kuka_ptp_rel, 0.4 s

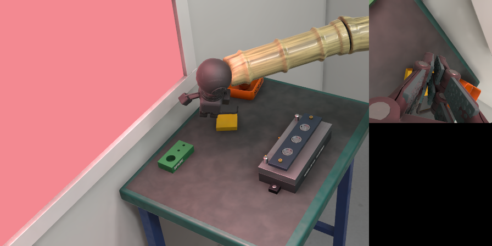R joints 108 9 74 69 79 84 -159, 964 47 869, 46 -28 -85, 51 -70 51, 4. Torso joints 402. Camera 120 808 1746, 61 -48 -62, -69 -71 -13

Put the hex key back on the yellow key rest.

PTP_REL {A1 -0.55, A2 -2.18, A3 -1.48, A4 -2.28, A5 -0.85, A6 0.53, A7 -2.66}
GRIP(0.0)
